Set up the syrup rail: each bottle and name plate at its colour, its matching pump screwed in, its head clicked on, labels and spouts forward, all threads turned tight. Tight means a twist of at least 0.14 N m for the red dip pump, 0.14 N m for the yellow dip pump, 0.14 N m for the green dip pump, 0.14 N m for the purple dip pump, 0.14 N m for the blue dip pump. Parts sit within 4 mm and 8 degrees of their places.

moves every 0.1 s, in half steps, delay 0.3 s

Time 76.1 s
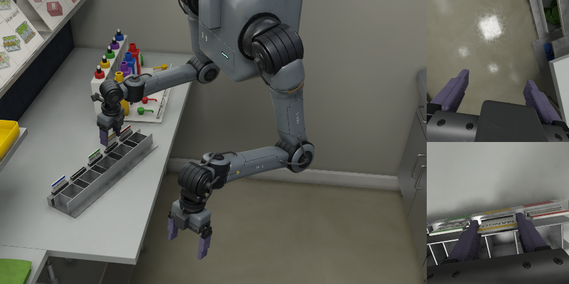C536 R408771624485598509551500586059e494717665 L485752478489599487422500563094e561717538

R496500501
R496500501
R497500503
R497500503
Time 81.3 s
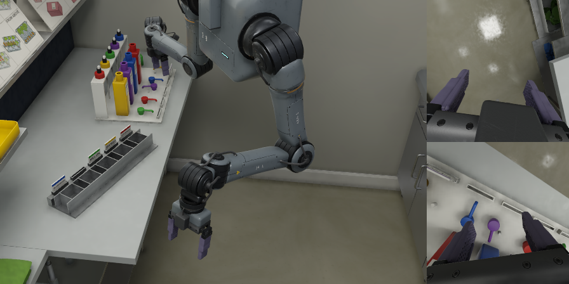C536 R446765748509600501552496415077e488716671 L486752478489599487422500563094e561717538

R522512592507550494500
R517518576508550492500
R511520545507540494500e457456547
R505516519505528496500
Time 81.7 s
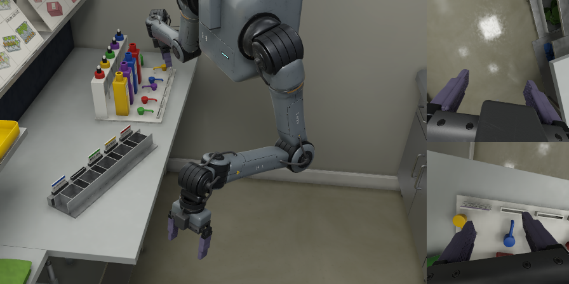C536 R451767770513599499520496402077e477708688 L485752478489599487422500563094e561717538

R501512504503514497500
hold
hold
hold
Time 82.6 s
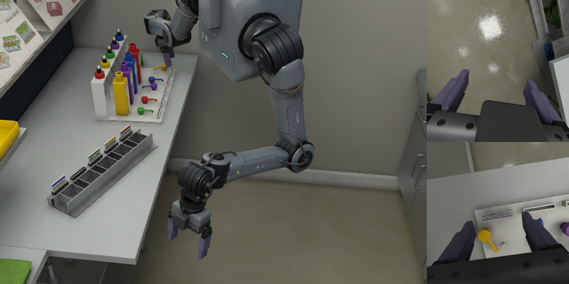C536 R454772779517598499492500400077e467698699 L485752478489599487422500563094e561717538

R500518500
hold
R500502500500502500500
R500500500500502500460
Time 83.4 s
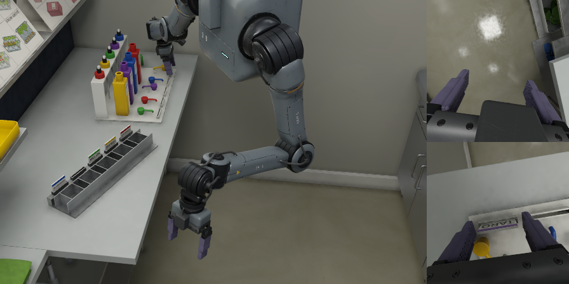C536 R454782779517598499492500400077e465694701 L485752478489599487422500563094e561717538

R500500500500500500490
R500500500500500500490
R500500500500500500490
hold
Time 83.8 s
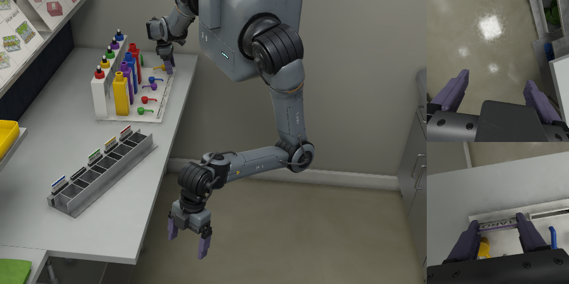C536 R454782779517598499492500400059e465694702 L485752478489599487422500563094e561717538

R500500500
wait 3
R500482500500498500500
R499466498500494500500
R499466488499482502500
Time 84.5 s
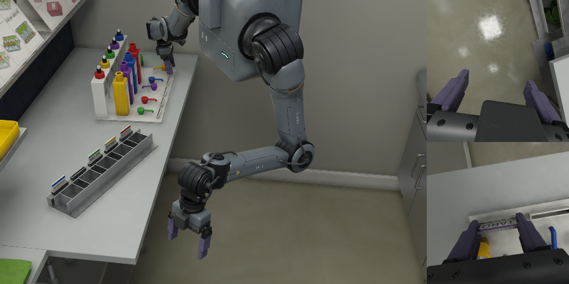C536 R454782779517598499492500400059e465694702 L485752478489599487422500563094e561717538

R495472474495470504500
R489476453495466504500
R484478436495464504500
R481480418495462505500
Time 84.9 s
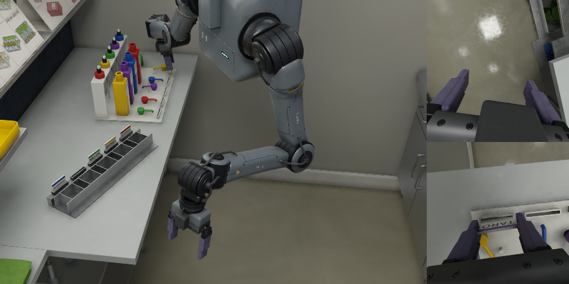C536 R453776778516599500502500400059e467699698 L485752478489599487422500563094e561717538

R480482406495462505500
R477484396495464504500
R474486395495466504500
R474486393495466504500
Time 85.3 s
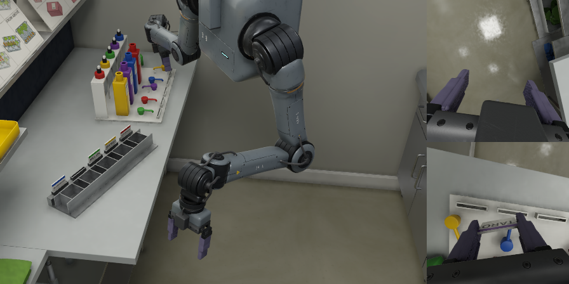C536 R450771763513599501529498404059e477709685 L485752478489599487422500563094e561717538

R474486393497466503500e552516448
R474486395497466505500e551510452
R474486395497466503500
R474486393497464503500
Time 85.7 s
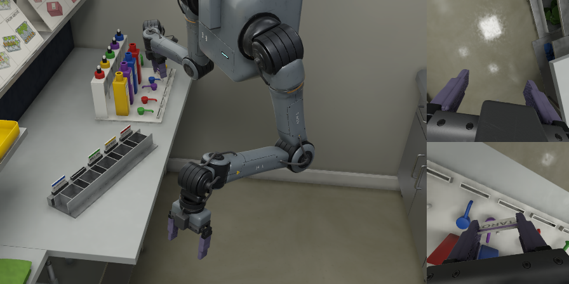C536 R444767740510599502553496415059e489716670 L485752478489599486422500563094e561717538

R474486393497464503500
R473486396499466502500
R471484396499464504500
R469486397499464504500
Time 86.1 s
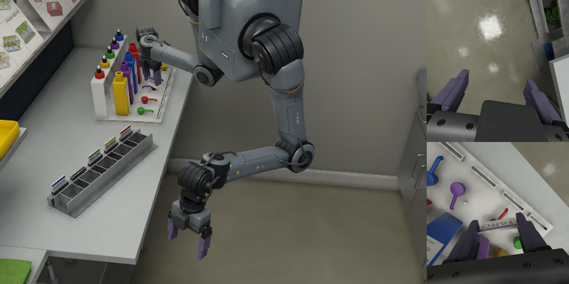C536 R438764716507600503574497433059e500718660 L485752478489599487422500563094e561717538

R466488395499464502500
R465488398499464502500e519494509
R465490400499464504500
R463492398501464504500
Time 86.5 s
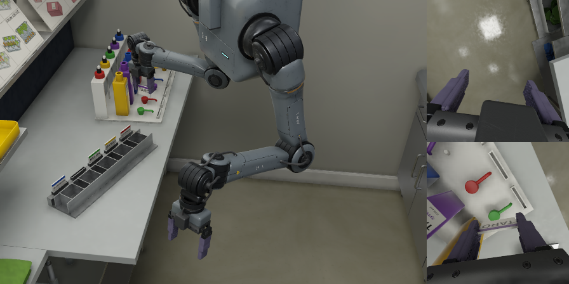C536 R432761693503600504589499455059e509717655 L486752478489599486422500563094e561717538

R460494397501464502500
R457494400501464502500
R455496400501464504500
R455498399501466504500
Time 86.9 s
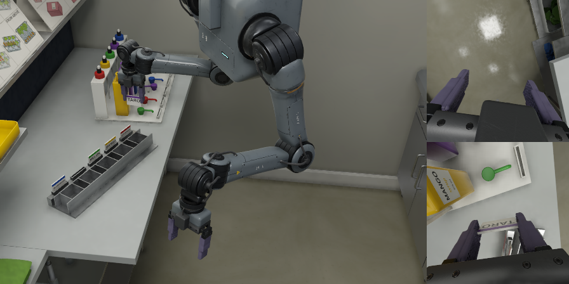C536 R424758670500600505598501481059e512715658 L486752478489599487422500563094e561717538

R455498399501466502500
R453500401501464502500
R453502401502464501500e432508494
R453504401503466503500e426506490
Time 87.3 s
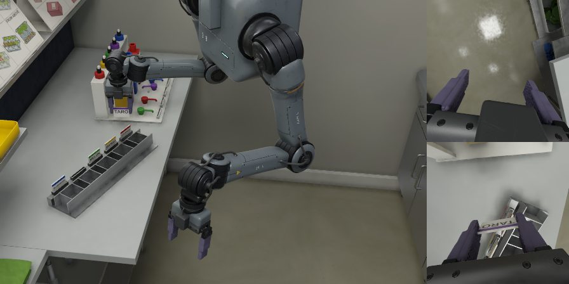C536 R415758648497600506600503507059e504716663 L486752478489599487422500563094e561717538

R451504402503468503500
R453504401502466501500
R451506402502466501500
R454510403502464501500
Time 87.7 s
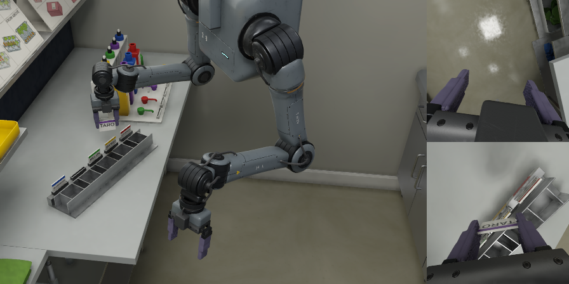C536 R405758626493600507594504533059e489718662 L485752478489598486422500563094e561717538

R454512405503464503500
R458518412505464503500
R464522423505462503500
R470530440505462503500
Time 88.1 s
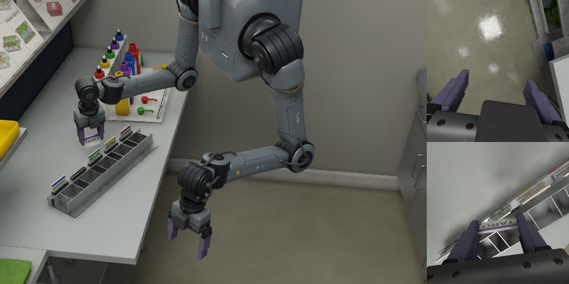C536 R394760605491599508582503557059e474718653 L485752478489598486422500563094e561717538

R477536455504464501500
R486534473504470501500
R494528487502478501500
R498516499502488501500
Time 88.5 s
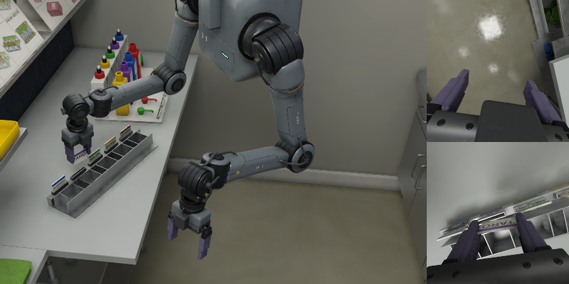C536 R387766589487599509562501578059e464716643 L485752478489598486422500563094e561717538

R500506500
hold
hold
R500506500498502499500
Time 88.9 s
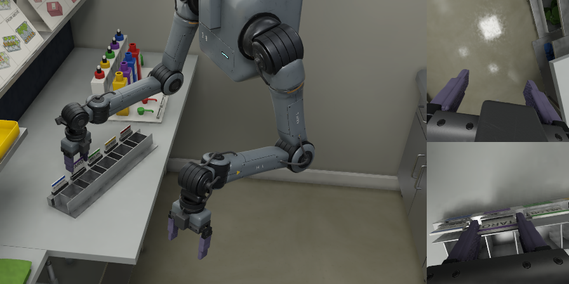C536 R386770586485598510551499586059e462715641 L486752478489599487422500563094e561717538

R501512498
R501512498
R499506498
R496502501
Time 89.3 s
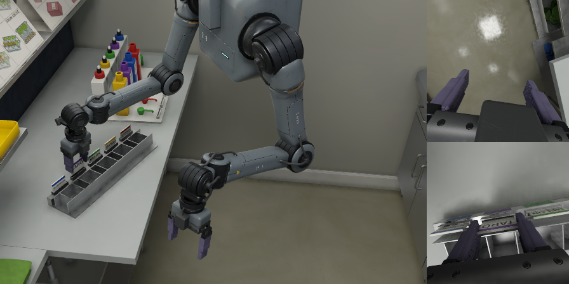C536 R385771586486599509552500586059e462715641 L485752478489599487422500563094e561717538

R496504501
R496504501
hold
R499500502
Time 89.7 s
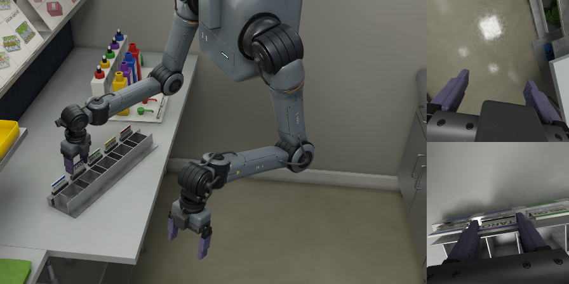C536 R385773586486599509552500586059e462715640 L485752478489599487422500563094e561717538

R499500502
R499502502
R500504500
R500506500
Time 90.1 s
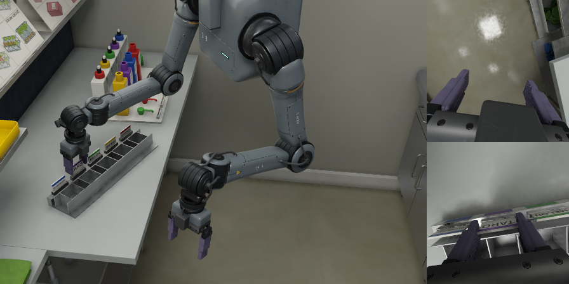C536 R385773586486599508552500586059e462715640 L486752478489599487422500563094e561717538

R502506499
R502508499
R500510500
R500510500
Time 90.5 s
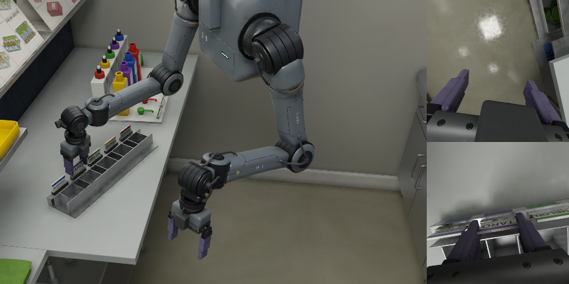C536 R385774586486599509552500586059e462715640 L485752478489599487422500563094e561717538

R499506498
hold
R500502500
hold
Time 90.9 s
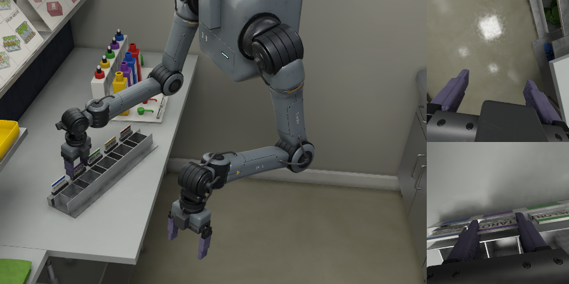C536 R385776586486599509552500586059e462715640 L485752478489599487422500563094e561717538

hold
R500502500500500500515
hold
hold
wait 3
